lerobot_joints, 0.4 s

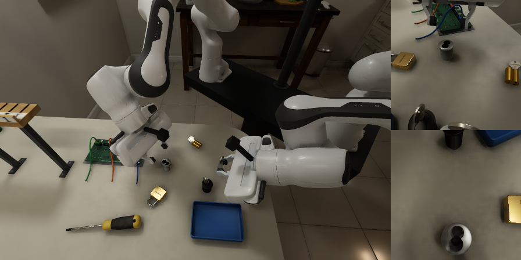R joints 10 42 14 90 34 50 73, 690 -26 877, -15 55 -82, 97 25 0, 52. L joints -63 66 71 142 -1 -8 96, 589 160 892, 36 -79 -50, -91 -41 0, 25. Camera 845 304 1356, -47 -48 -74, -71 70 0
{"right_j1.pos": 10.2, "right_j2.pos": 42.5, "right_j3.pos": 14.0, "right_j4.pos": 89.9, "right_j5.pos": 34.0, "right_j6.pos": 50.0, "right_j7.pos": 73.5, "right_grip.pos": 65, "left_j1.pos": -62.9, "left_j2.pos": 65.8, "left_j3.pos": 71.1, "left_j4.pos": 141.9, "left_j5.pos": -0.8, "left_j6.pos": -7.5, "left_j7.pos": 96.4, "left_grip.pos": 31}

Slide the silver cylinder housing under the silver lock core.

{"right_j1.pos": 12.1, "right_j2.pos": 46.8, "right_j3.pos": 14.5, "right_j4.pos": 88.8, "right_j5.pos": 34.7, "right_j6.pos": 45.9, "right_j7.pos": 73.0, "right_grip.pos": 65, "left_j1.pos": -62.9, "left_j2.pos": 65.8, "left_j3.pos": 71.1, "left_j4.pos": 141.9, "left_j5.pos": -0.8, "left_j6.pos": -7.5, "left_j7.pos": 96.4, "left_grip.pos": 19}
